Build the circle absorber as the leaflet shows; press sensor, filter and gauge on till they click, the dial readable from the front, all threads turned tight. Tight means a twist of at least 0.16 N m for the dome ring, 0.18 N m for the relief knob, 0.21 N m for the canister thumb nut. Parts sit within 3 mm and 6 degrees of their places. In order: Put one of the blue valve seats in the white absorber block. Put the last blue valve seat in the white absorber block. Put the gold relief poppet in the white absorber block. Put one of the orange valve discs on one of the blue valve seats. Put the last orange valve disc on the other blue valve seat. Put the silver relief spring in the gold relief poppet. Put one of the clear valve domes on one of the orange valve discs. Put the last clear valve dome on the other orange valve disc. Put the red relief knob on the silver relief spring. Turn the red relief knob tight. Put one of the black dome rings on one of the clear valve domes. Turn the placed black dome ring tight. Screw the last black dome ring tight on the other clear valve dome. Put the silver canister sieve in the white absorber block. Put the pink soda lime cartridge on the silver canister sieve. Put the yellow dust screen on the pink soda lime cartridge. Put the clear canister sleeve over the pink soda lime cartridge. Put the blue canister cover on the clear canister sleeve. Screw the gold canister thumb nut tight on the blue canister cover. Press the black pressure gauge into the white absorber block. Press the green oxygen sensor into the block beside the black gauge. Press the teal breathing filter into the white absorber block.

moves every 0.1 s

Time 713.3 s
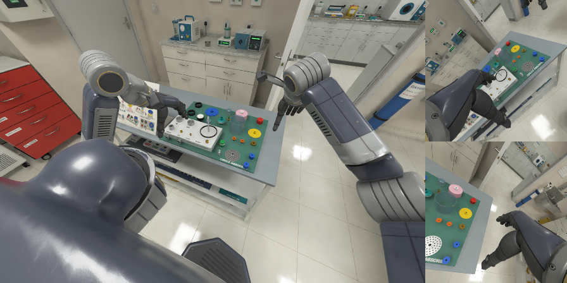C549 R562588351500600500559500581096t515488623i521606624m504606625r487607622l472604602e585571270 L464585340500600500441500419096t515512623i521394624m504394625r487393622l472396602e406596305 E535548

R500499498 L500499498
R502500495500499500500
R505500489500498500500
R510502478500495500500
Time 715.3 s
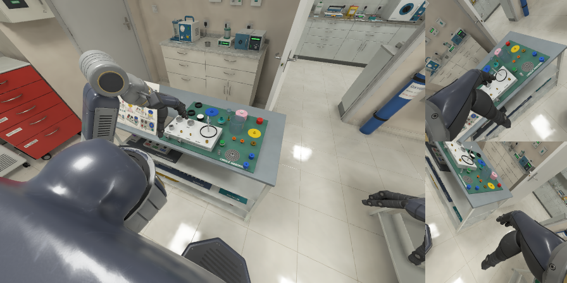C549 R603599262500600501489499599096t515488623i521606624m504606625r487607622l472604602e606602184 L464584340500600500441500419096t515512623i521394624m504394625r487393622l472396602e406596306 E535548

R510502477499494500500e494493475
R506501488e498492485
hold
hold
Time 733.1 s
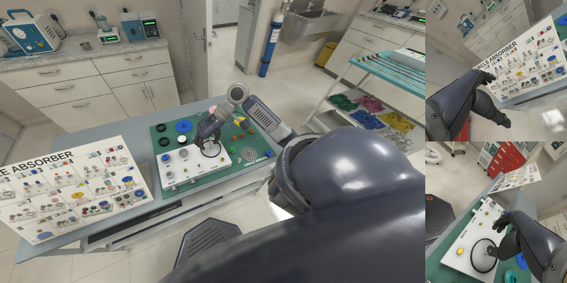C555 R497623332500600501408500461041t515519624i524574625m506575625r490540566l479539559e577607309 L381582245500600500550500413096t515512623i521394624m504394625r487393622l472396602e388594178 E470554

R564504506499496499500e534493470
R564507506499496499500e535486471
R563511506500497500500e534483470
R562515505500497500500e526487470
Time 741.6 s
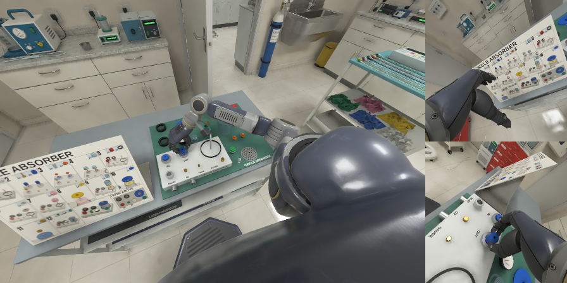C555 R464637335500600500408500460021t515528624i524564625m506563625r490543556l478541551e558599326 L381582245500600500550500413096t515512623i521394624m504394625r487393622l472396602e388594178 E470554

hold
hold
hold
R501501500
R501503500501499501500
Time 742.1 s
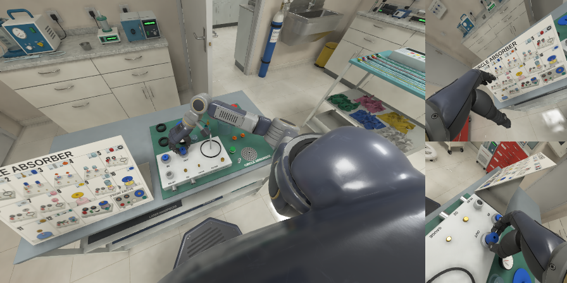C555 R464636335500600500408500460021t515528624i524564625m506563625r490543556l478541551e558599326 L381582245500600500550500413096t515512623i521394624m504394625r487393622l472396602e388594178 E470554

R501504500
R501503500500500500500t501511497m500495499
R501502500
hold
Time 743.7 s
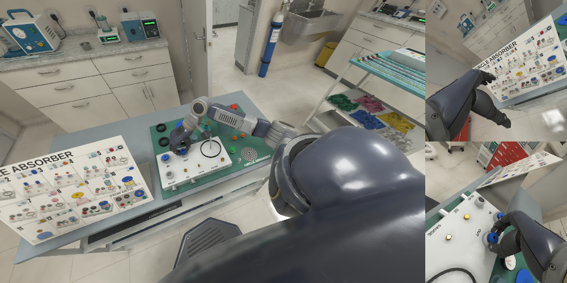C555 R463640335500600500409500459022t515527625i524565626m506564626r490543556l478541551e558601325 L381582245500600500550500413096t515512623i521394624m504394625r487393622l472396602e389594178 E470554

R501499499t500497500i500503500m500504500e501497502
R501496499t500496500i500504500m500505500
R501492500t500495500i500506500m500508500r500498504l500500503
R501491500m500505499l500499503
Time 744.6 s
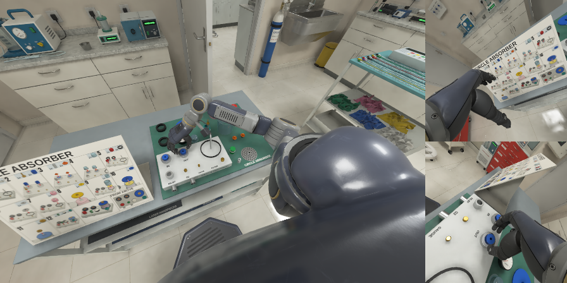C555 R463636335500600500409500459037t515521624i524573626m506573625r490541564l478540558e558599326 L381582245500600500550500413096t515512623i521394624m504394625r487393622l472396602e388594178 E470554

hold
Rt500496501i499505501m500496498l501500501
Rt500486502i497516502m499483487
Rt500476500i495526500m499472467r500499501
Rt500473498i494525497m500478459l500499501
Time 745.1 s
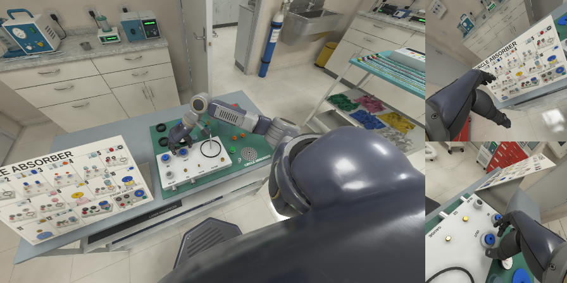C555 R464636335500600500409500459050t515507626i521590628m505554609r490541565l479540559e558599326 L381582245500600500550500413096t515512623i521394624m504394625r487393622l472396602e388594178 E470554

Rt500480497i494516496m501490466
Rm501497486
Rm500499494
Rm500500497
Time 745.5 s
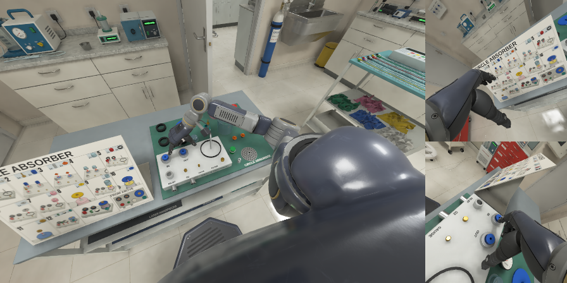C555 R464636335500600500409500459071t515488623i515606624m506543577r490540566l479539560e558599326 L381582245500600500550500413096t515512623i521394624m504394625r487393622l472396602e388594178 E470554

hold
R501498499
R501496499
R501493500
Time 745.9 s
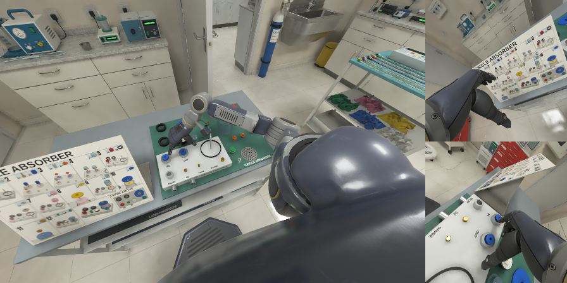C555 R464635335500600500409500459072t515488623i515606624m506543574r490540566l479539560e558598326 L381582245500600500550500413096t515512623i521394624m504394625r487393622l472396602e388594178 E470554

R501490500
R502489502
R503489504t500504501i500496501
R505491508500501500500t500512502i500488502
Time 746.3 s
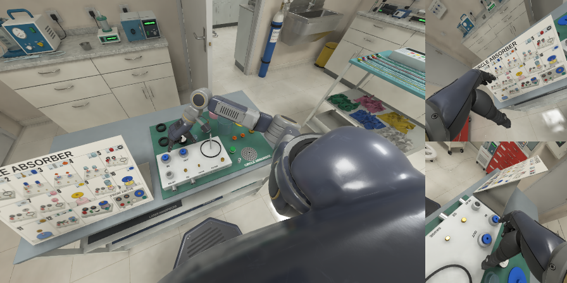C555 R464631336500600500409500459071t515489623i515605624m506543574r490540566l479539560e558597328 L381582245500600500550500413096t515512623i521394624m504394625r487393622l472396602e388594178 E470554

R507494512t500516501i500489501
R509498516500502500500t500513500i500487500
R510500518500502500500t500510500i500488500e504495501
R511502521500502500500t500513500i500487500e504495501
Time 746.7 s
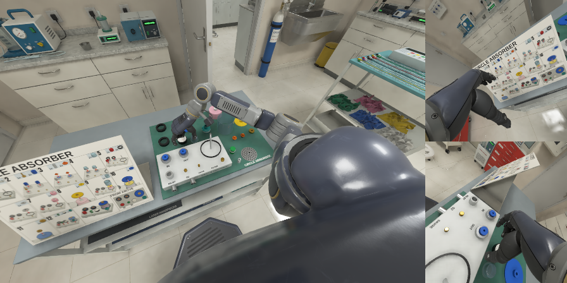C555 R467630343500600500408500462045t515506624i515587625m506543574r490540566l479539560e560595328 L381582245500600500550500413096t515512623i521394624m504394625r487393622l472396602e388594178 E470554

R512503524500503500500t500514500i500487500e503498500
R513503525500503500500t500511500i500488500e503498500
R513503525500503500500t500509500i500488500e502497501
R513504524t500508500i500489500e501496502
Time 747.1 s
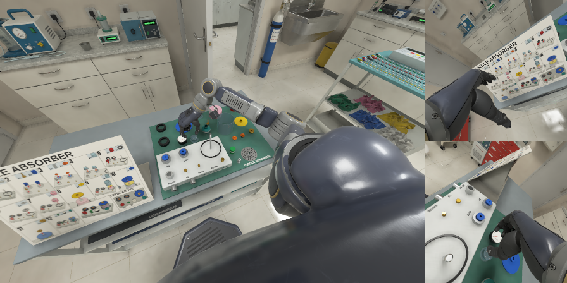C555 R473632354500600500406500466022t515520625i515572625m506543574r490540566l479539560e561594328 L381582245500600500550500413096t515512623i521394624m504394625r487393622l472396602e388594178 E470554

R512504524500502500500t500509500i500495500
R512503525500503500500t500504500i500496500
R512503525501503500500t500500499
R513503524501503500500t500504499i500493499m500500499r500500499l500501499
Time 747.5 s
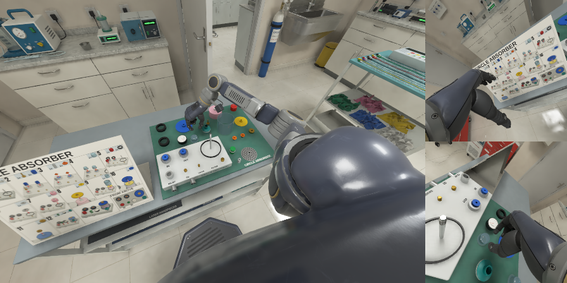C555 R478633365500600500405500470012t515527624i515565626m506543574r490540566l479539560e561592329 L381582245500600500550500413096t515512623i521394624m504394625r487393622l472396602e388594178 E470554

R513503524500503500500t500502500i500499500m500501500r500500501
R513503525500502500500t500504499i500497499r500500499
R512504525500502500500t500500501i500503500m500500501r500500501l501500500
R512504524500503500500
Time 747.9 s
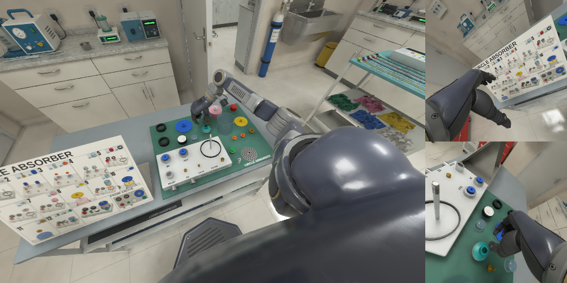C555 R483635376500600500404500473008t515530624i515562625m506544574r490540566l479540559e559591330 L381582245500600500550500413096t515512623i521394624m504394625r487393622l472396602e388594178 E470554

R513503524501503500500
R513503524501503500500e493490507
R511503522500502500500t500500499
R509504519500502500500
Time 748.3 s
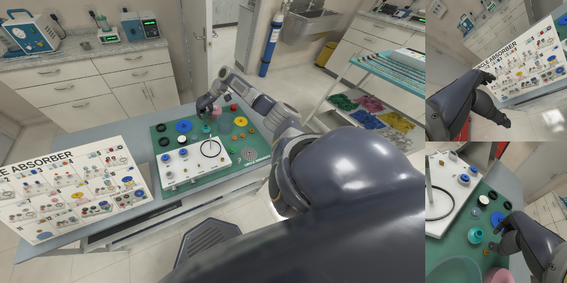C555 R488637387500600500403500477010t515529625i516564625m506544575r490540566l479539559e555587333 L381582245500600500550500413096t515512623i521394624m504394625r487393622l472396602e388594178 E470554

R508506515
R506508511501501500500
R504510507501501500500
R503510504
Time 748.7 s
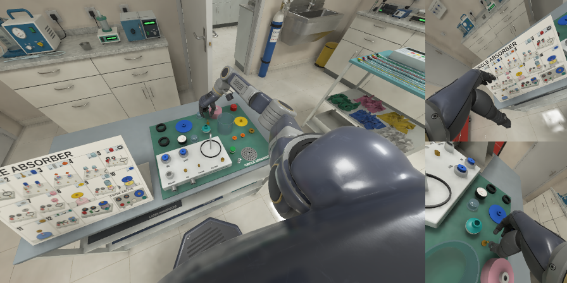C555 R491640392500600500402500479010t515529624i516564625m506544575r490540566l479539559e552587334 L381582245500600500550500413096t515512623i521394624m504394625r487393622l472396602e388594178 E470554

R502509501
R501507500
R501504499
hold
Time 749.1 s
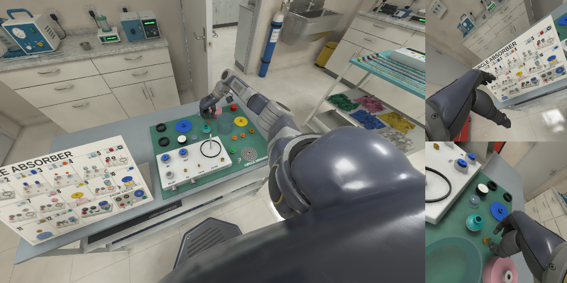C555 R491644393500600500402500479010t515529624i516564625m506544575r490540566l479539559e550588334 L381582245500600500550500413096t515512623i521394624m504394625r487393622l472396602e388594178 E470554

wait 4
R500499499
hold
hold
R500500499
hold
Rt500502500i500498500
R501503499t500503499i500497499m500500499r500500499
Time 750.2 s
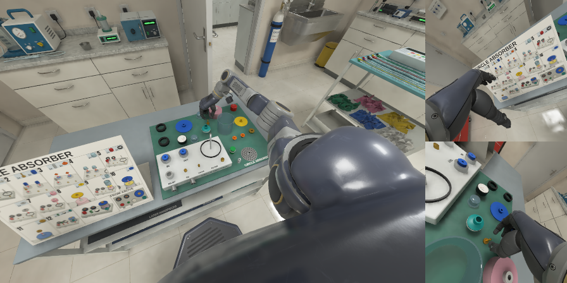C555 R491644393500600500402500479009t515529624i516564625m506544575r490540566l479539559e550588334 L381582245500600500550500413096t515512623i521394624m504394625r487393622l472396602e388594178 E470554

R501507499t500502500i500499500
R501509499500501500500t500502500i500498500
R501508499t500500501i500500501
R501505499t500503501i500497501
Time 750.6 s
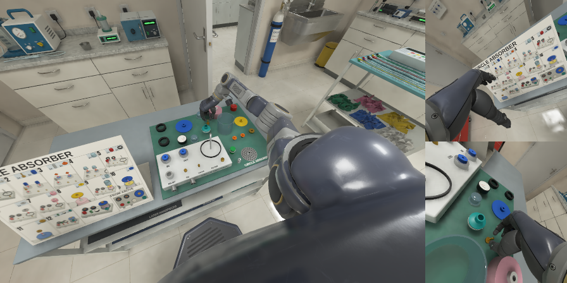C555 R491648393500600500402500480006t515532624i516562625m506544574r490540566l479539559e550589333 L381582245500600500550500413096t515512623i521394624m504394625r487393622l472396602e388594178 E470554

R501503499t500503500i500496500
Rt500505500i500494500
R500500499t500505500i501494500
Rt500504500i501494500
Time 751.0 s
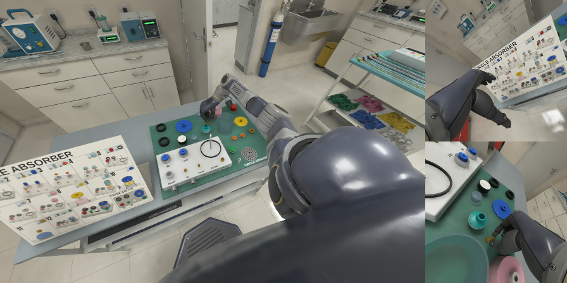C555 R491649393500600500402500480000t515536624i516557626m506544574r490540566l479539559e549590333 L381582245500600500550500413096t515512623i521394624m504394625r487393622l472396602e388594178 E470554

Rt500505500i501494499
Rt500504498
Rt501508497i501492497m500500498r500501498l500500498
R501499499t501512495i502488495m500500497r500500497
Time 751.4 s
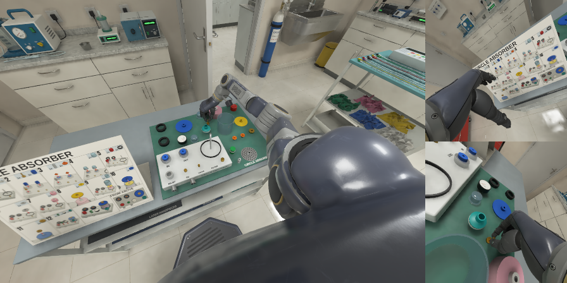C555 R491648393500600500402500480000t515537624i516554626m506544573r490540565l479539559e549590333 L381582245500600500550500413096t515512623i521394624m504394625r487393622l472396602e388594178 E470554

R501496499m500500497r500500497l500500497
R501491499t501512496i502488496m500500497r500500497
R500484498m500500497r500500497l501501498
R497474491t502508498i501492497m500500497r500500497l501501498
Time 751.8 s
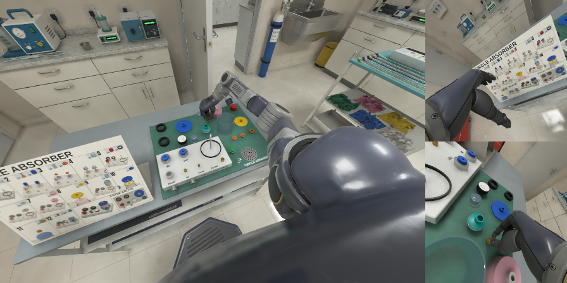C555 R491645392500600500402500480000t514538624i516554626m506544569r490540561l479540555e551589333 L381582245500600500550500413096t515512623i521394624m504394625r487393622l472396602e388594178 E470554

R492467481t502505499i501495498m500500497r500500497l500501498e518494499
R486470466m500500497r500501498e522498496
R480476453m500500499
R477481446t502507498i501493498r499501500
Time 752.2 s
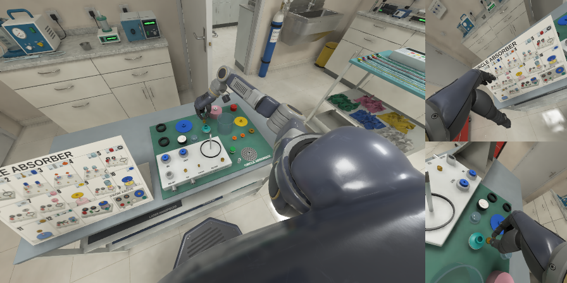C555 R485633379500600500402500480000t515538624i517554626m506544566r491541559l479541553e560589331 L381582245500600500550500413096t515512623i521394624m504394625r487393622l472396602e388594178 E470554

R475483445t502508497i501492497m500501499r499501499l500500499
R475486444t502509497i501490497e507505495
R475489443t501510497i501489496m500501498r500501498l500501498e504503497
R476491443t502511497i502488496m500500498e499504498
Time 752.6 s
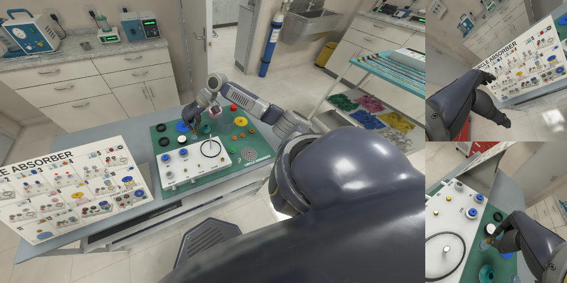C555 R474627355500600501402500480000t515538624i516554626m506545565r490542558l478541552e565592328 L381582245500600500550500413096t515512623i521394624m504394625r487393622l472396602e388594178 E470554

R476493443t502512496r500501498e494505500
R475496443e490505502
R475499443499500500500t502510497i501490496e486505503
R475501444t502506498i501493497e481505504
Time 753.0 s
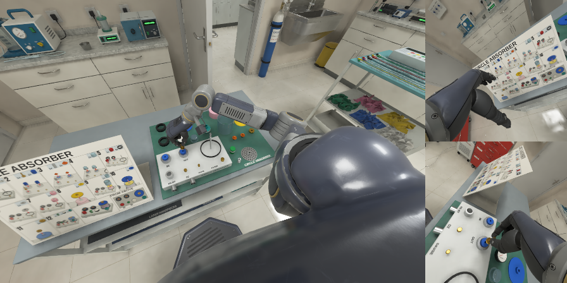C555 R464625333500600500402500480000t515539624i517554626m506545563r490543556l478542551e561594328 L381582245500600500550500413096t515512623i521394624m504394625r487393622l472396602e388593178 E470554

R476503445t502505499i501495498m500500501r500500501l501499501e478505505
R480505452m500500502r500500502l501499502
R484507461m500500503r500499502
R491510476r500499502
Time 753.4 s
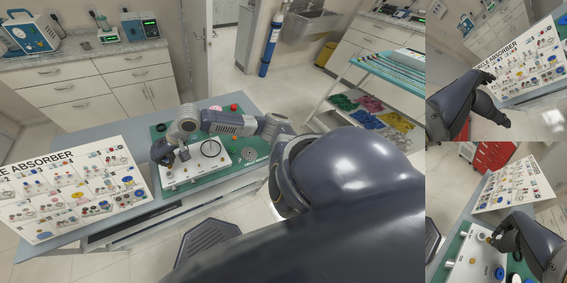C555 R453627310500600500402500480000t516538625i517554626m506545565r490542558l479541553e551596330 L381582245500600500550500413096t515512623i521394624m504394625r487393622l472396602e388594178 E470554

R497510490
R500507498
R501504500
hold
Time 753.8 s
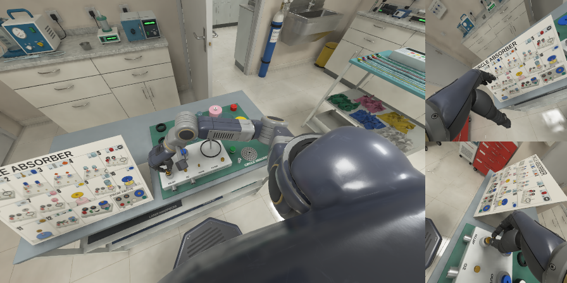C555 R452631307500600500402500480000t516538625i517554626m506545566r490541559l479541553e550598329 L381582245500600500550500413096t515512623i521394624m504394625r487393622l472396602e388594178 E470554

hold
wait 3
R502500500
hold
hold
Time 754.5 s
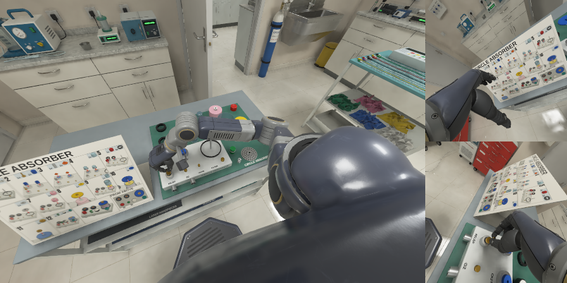C555 R452631307500600500402500480000t516538625i517554626m506545566r490541559l479541553e551599329 L381582245500600500550500413096t515512623i521394624m504394625r487393622l472396602e388594178 E470554

hold
R501501499
R501503498501499500500
R501504498
R501503499
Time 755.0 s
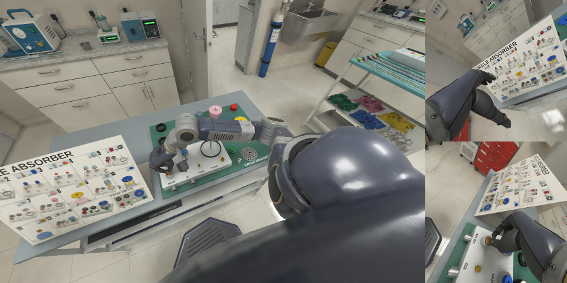C555 R452632307500600500402500479000t516538625i517554626m506545566r490541559l479541553e551599328 L381582245500600500550500413096t515512623i521394624m504394625r487393622l472396602e388594178 E470554

R501503500
R501503500
hold
hold
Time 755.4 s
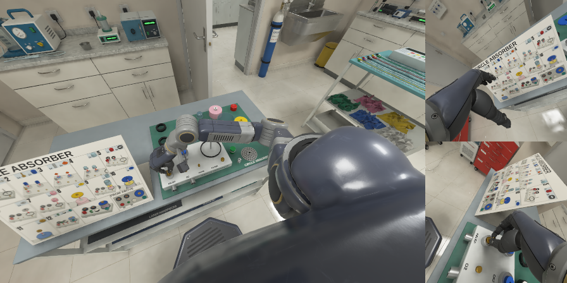C555 R452633307500600500402500479000t516538625i517554626m506545566r490541559l479541553e551600328 L381582245500600500550500413096t515512623i521394624m504394625r487393622l472396602e388594178 E470554

hold
R501503499
R501507499
R501509500
R501508500
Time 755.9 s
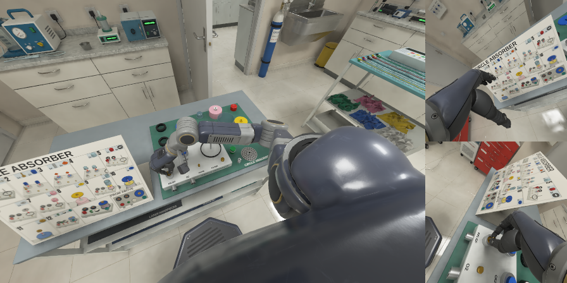C555 R452635307500600501402501479000t516538625i517554626m506545566r490541559l479541553e551601327 L381582245500600500550500413096t515512623i521394624m504394625r487393622l472396602e388594178 E470554

R501505499
hold
hold
hold
R502500500t501503499i500497499
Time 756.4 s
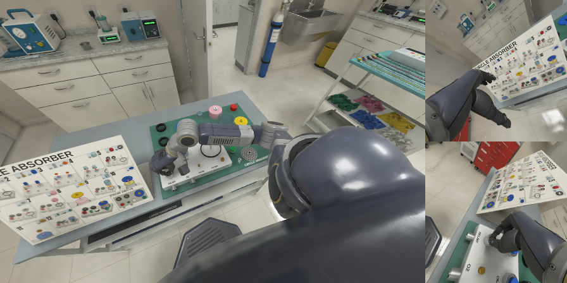C555 R452637307500600500402500479000t516538625i517554626m506545566r490541559l479541553e552602326 L381582245500600500550500413096t515512623i521394624m504394625r487393622l472396602e388594178 E470554

Rt499500500i500499500
R501500500t500498500i500501500
R501499500t500497500i500503500
R501494499t501496500i500504500
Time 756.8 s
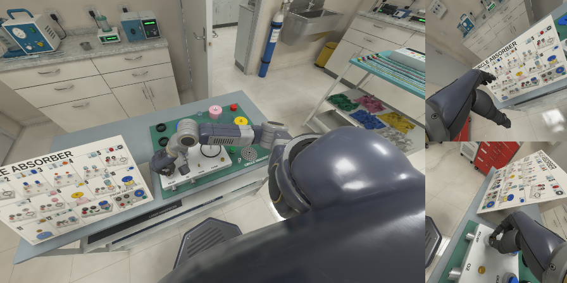C555 R452638307500600500402500479000t516536625i517556626m506545566r490541559l479541553e552602326 L381582245500600500550500413096t515512623i521394624m504394625r487393622l472396602e388594178 E470554

R503487500t500499500i500503500m500500502r500500501l500499501e501492505
R512484501t500493500i499508500r500500503l500499504
R523485503t499494500m500500502r500500504l500499504
R538492505m500500502l500499504
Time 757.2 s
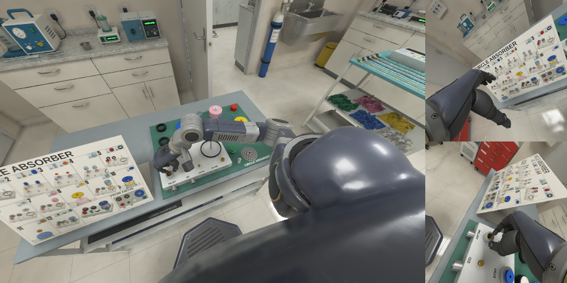C555 R457632308500600501402500479009t516530625i516563626m506545569r490541562l478540557e556599327 L381582245501600500550500413096t515512623i521394624m504394625r487393622l472396602e389594178 E470554

R550499507i499502500m500500502r500500502
R557503507499500500500m500500502r500500502e558500468
R559504508m500500502l501500501e558496461
R559505511m500500502e554494455
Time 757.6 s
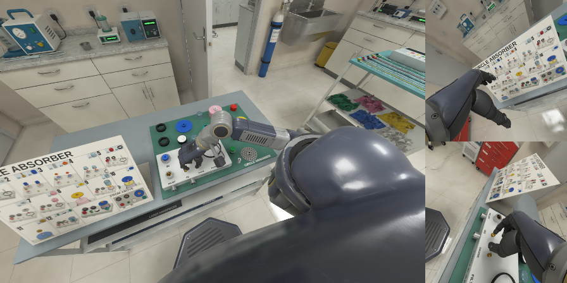C555 R480632311499600500402500480012t515528625i515565626m506545571r490541564l478539559e580600313 L381582245500600500550500413096t515512623i521394624m504394625r487393622l472396602e388594178 E470554

R558505514m500500502r500499501e546492453
R556505519e537491456
R554506525t500501500r500499501e528490463
R550506533m500499501e518491474
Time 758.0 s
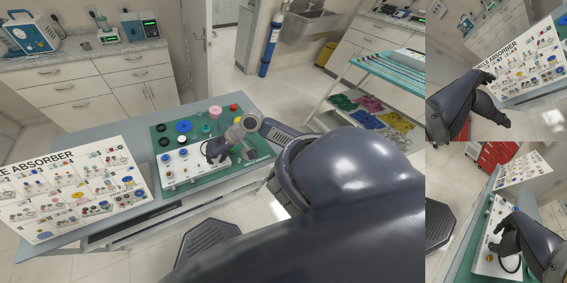C555 R504635319500600500402500479012t515528625i515565626m506545573r490540566l479539559e597596293 L381582245500600500550500413096t515512623i521394624m504394625r487393622l472396602e388594178 E470554

R546505538e510492486
R540505543500500500500m500499501e505492499
R536505547e500493510
R531505550e496493519
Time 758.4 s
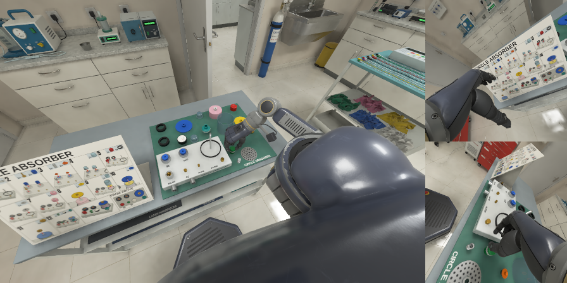C555 R520637335499600500402499479011t515529625i515565626m507543574r490540566l479539559e599593291 L381582245500600500550500413096t515512623i521394624m504394625r487393622l472396602e388594178 E470554

R528505551e493491525
R527504551e490491528
R526505548e488491528
R521509539
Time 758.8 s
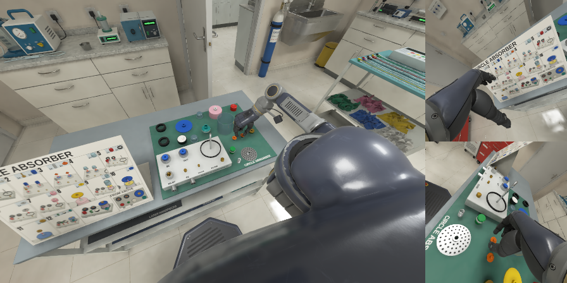C555 R533639358499600499402499479011t515529625i515565626m507543574r490540566l479539559e595589302 L381582245500600500550500413096t515512623i521394624m504394625r487393622l472396602e388594178 E470554

R516513529
R509515515
R503514505
R501508500
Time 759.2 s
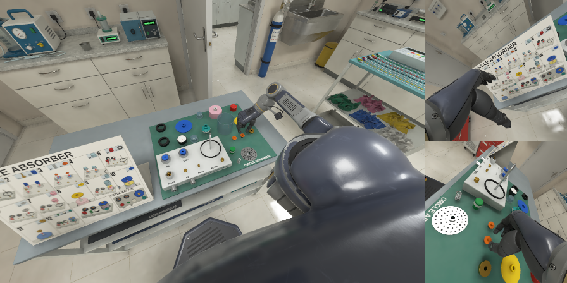C555 R539645368499600500402499479011t515529625i515565626m507543574r490540566l479539559e591591307 L381582245500600500550500413096t515512623i521394624m504394625r487393622l472396602e388594178 E470554

hold
hold
hold
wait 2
R499500499
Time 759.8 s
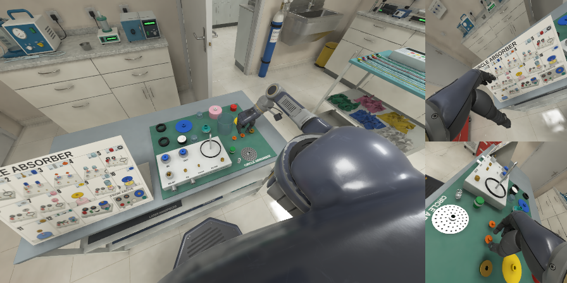C555 R539646368500600500402500479011t515529625i515565626m507543574r490540566l479539559e591591307 L381582245500600500550500413096t515512623i521394624m504394625r487393622l472396602e388594178 E470554

hold
R500499499
hold
hold
R501503498t500501500i500498500
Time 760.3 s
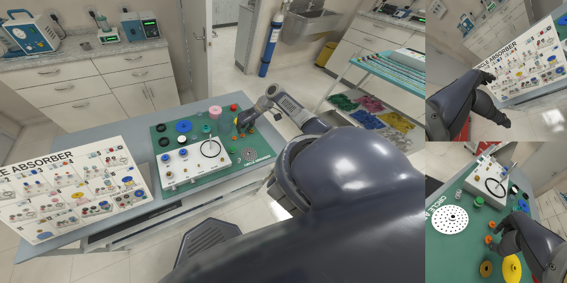C555 R539646368500600500402500479011t515529625i515565626m507543574r490540566l479539559e591591307 L381582245500600500550500413096t515512623i521394624m504394625r487393622l472396602e388594178 E470554

R501506498
R501507499
R500506499t500505500i501494500
R500505499t500506500i501493500
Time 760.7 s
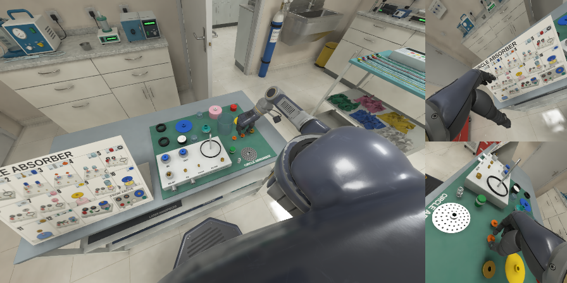C555 R539649368500600500402500479007t515530625i516562626m507543574r490540566l479539559e591592306 L381582245500600500550500413096t515512623i521394624m504394625r487393622l472396602e388594178 E470554

R500503499t500506500i501493500
Rt500506500i501493500
Rt500506499i501493499
Rt500505498i500495498
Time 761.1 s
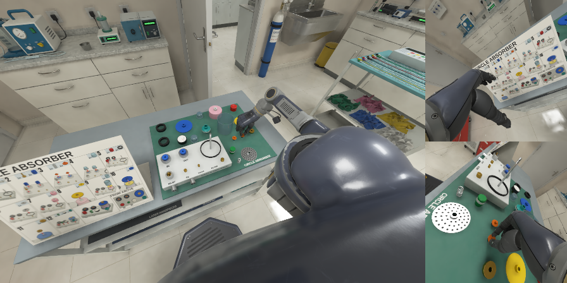C555 R539650368500600500402500479000t515536625i517556627m507543574r490540566l479539559e590593306 L381582245500600500550500413096t515512623i521394624m504394625r487393622l472396602e388594178 E470554

Rt501509497i501491496m500500498r500500498l500500498
Rt501513495i502488494m500500497r500500497
Rt501512496i502487495m500500497r500500497l501500497
Rt501511496m500500497r500500497
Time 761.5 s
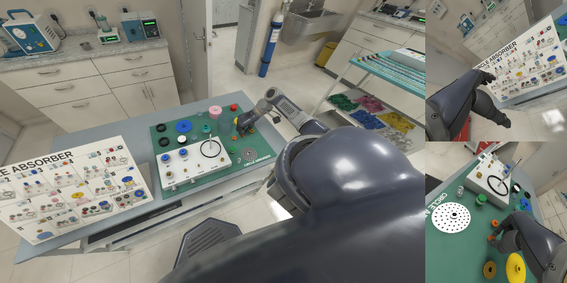C555 R539650368500600500402500479000t515537624i516556626m507543571r490540563l479539557e590593306 L381582245500600500550500413096t515512623i521394624m504394625r487393622l472396602e388594178 E470554

R501497500m500500497r500500497l501501497
R501491500m500500497r500500497e503493502
R499485499
R491480498m500500497r500501497l500500498
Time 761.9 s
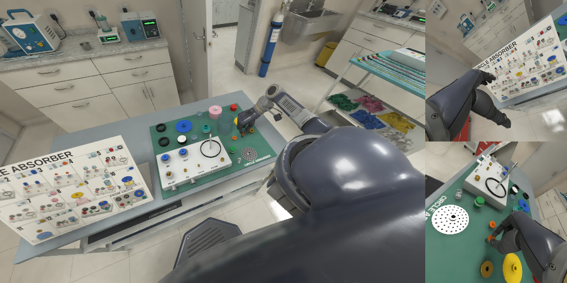C555 R538645368500600500402500479000t515537624i516556626m507544568r490540560l479540554e592590307 L381582245500600500550500413096t515512623i521394624m504394625r487393622l472396602e388594178 E470554

R480478496
R463482494m500500497l500500498
R450489493m500500497r499501498l500501499e488497516
R442492492e484497520
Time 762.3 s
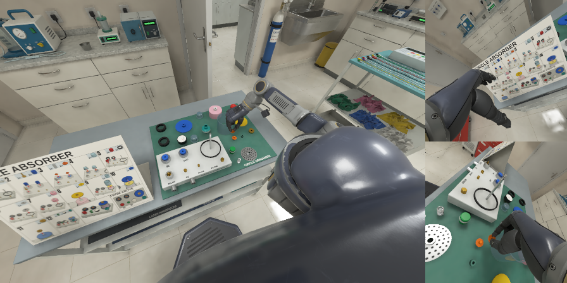C555 R520639366500600500402500479000t515536624i516555626m507544564r490541557l479540552e589589311 L381582245500600500550500413096t515512623i521394624m504394625r487393622l472396602e388594178 E470554

R441492491500500500500e481498521
R441493488t502511496m500501499r500502499l500501499e478500521
R442493485e476499521
R443492480e477498519
